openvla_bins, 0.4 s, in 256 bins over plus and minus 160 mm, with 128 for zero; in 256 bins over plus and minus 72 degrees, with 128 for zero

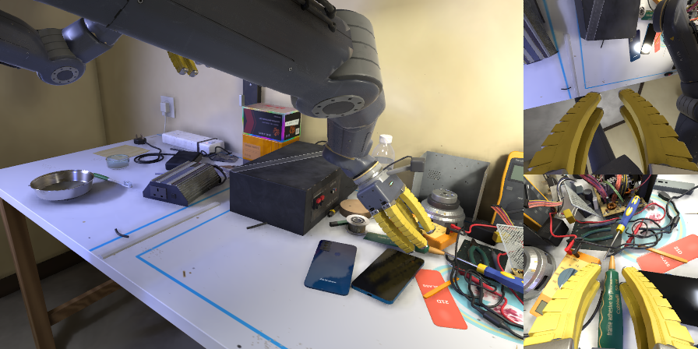R 322 132 740, 62 79 -6, -58 41 -70, 33. L -133 -219 746, 24 97 -7, 81 -24 -53, 28. Camera 409, 2 -93 -36

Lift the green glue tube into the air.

128 131 129 128 128 128 37 128 128 128 128 128 128 61
